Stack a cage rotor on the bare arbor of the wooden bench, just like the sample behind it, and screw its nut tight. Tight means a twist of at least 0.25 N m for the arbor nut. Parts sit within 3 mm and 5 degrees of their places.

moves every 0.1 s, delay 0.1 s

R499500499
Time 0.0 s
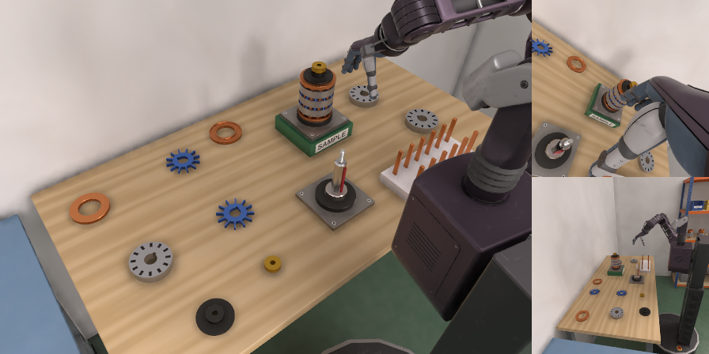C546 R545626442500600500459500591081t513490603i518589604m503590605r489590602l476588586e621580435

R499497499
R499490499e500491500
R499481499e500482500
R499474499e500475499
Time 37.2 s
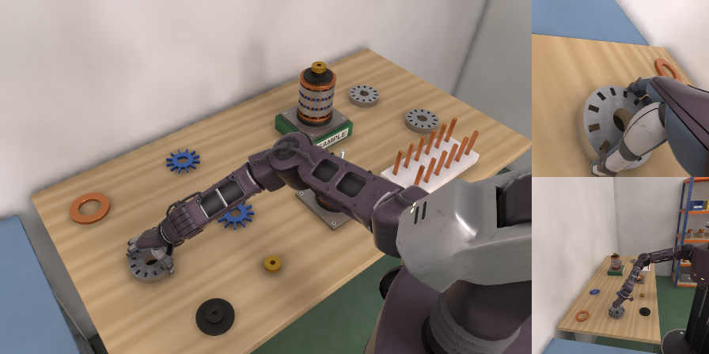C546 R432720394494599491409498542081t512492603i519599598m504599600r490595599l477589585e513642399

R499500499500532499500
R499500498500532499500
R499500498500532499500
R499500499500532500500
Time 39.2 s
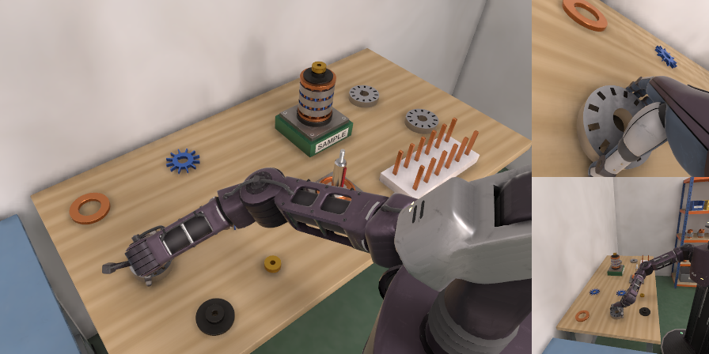C546 R430720394490599500486498599081t513489602i518602596m503601599r489597599l476593582e500650383

R500484499t498483489i500506495r501508494l498510489e496484505
R500474499t499489490r501505496e496473508
R500468499m500501499e497469509
R501468499e497469508
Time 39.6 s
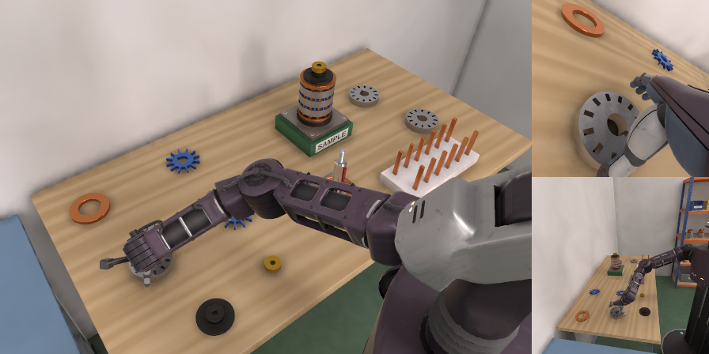C546 R430714394490599500486498599081t512470591i518610590m503611591r490608590l475604571e499644385

R501477499r500501499e498479505
Re499489502
R500496499
hold
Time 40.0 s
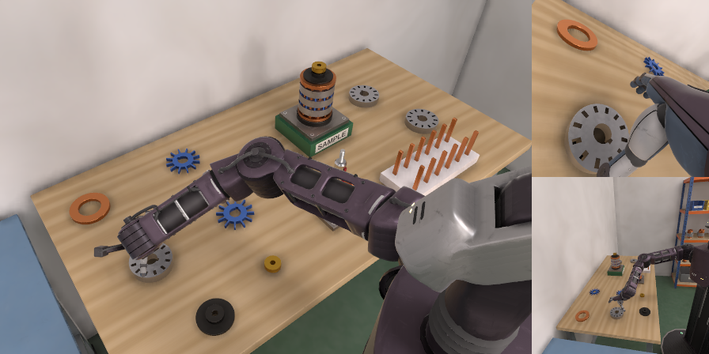C546 R430705394490599500486498599081t513469589i518610589m503611591r490611588l474605571e499635388

hold
R501499498500497503500e502497504
R501499499499494506500
R501499500498490510500
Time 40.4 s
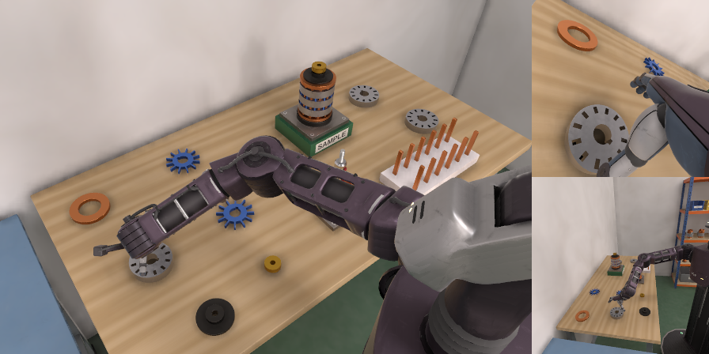C546 R430705394489599500485498599081t513469589i518610589m503611591r490611588l474605571e499634388

R501498500497486513500
R501498499497484516500
R501499499497484517500
R501499499497484517500e524503518
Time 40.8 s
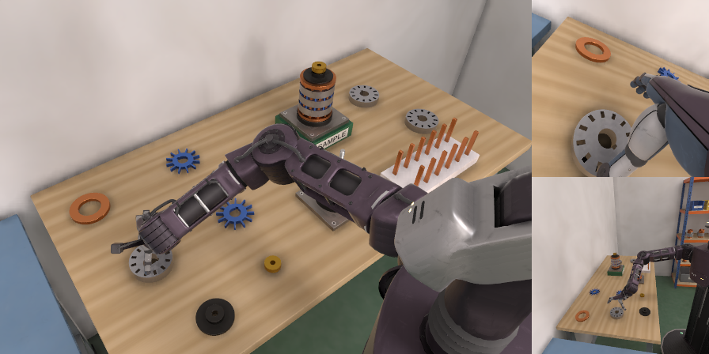C546 R430704394474596494469498595081t513469589i518610589m503611591r490611588l474605571e506633396

R501499498497483516500
R500499498497483516500
R500499499497484515500
R501499500497487513500
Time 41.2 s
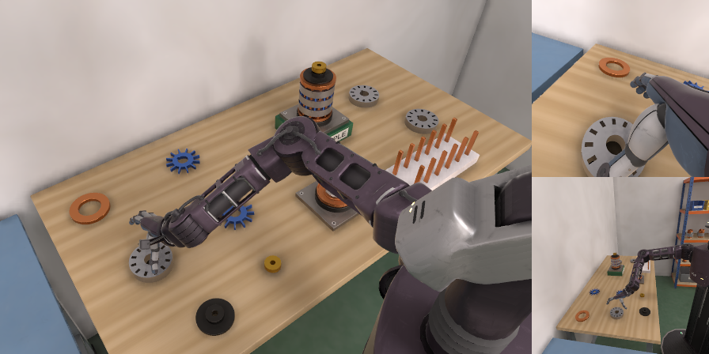C546 R429704393456588482449492586081t513469589i518610589m503611591r490611588l474605571e516635402

R501499500498491510500
R501500499499495506500
hold
hold
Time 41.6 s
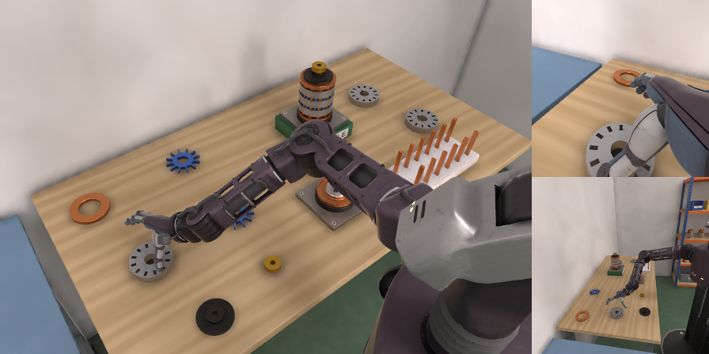C546 R429704393448581473439487579081t513469589i518610589m503611591r490611588l474605571e522640405

hold
R500508499
R501517499
R501524499
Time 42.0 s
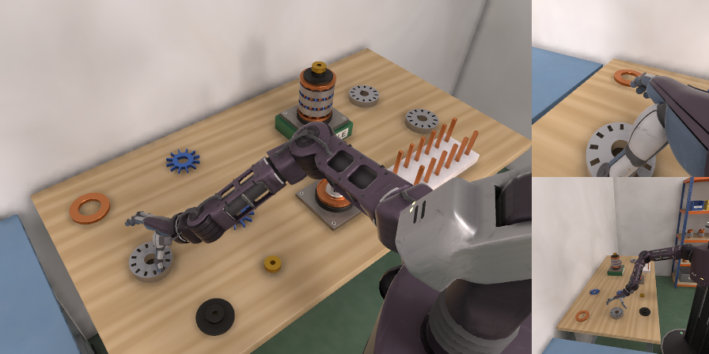C546 R429706393447581473439487578081t513469589i518610589m503611591r490611588l474605571e522640405

R501526500
R501524500
R501520499e498512494
R501514499e497509495
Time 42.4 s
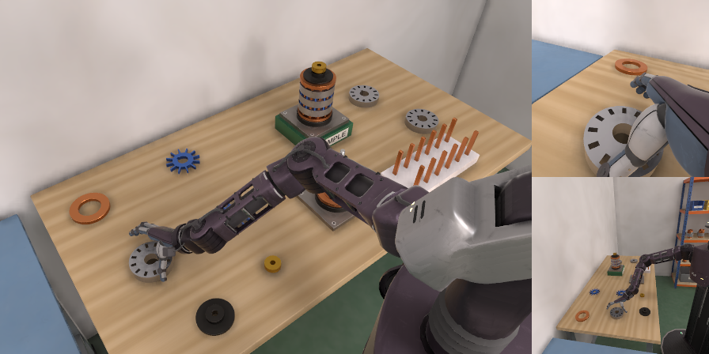C546 R429715393447580472439487578081t513469589i518610589m503611591r490611588l474605571e522648402

R500510499e498507496
R500506498e499505497
Re500502499
hold
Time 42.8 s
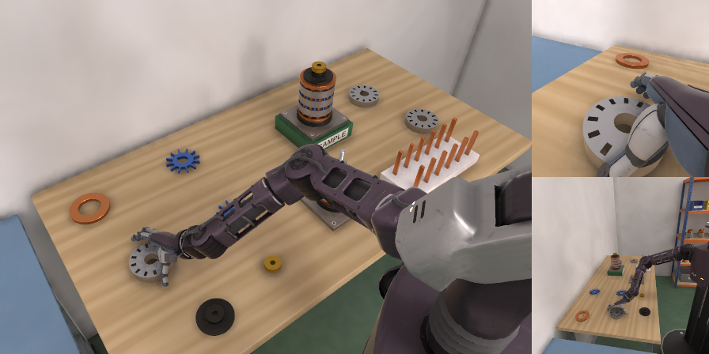C546 R429719393447580472439487578081t513469589i518610589m503611591r490611588l474605571e521651400

hold
Rt500505504i499495504m500494504r500495504l501495505
hold
Rt500504504i500495504m500495504r500495504l501495505
Rt500498500i500496504m500496504r500495504l501495505
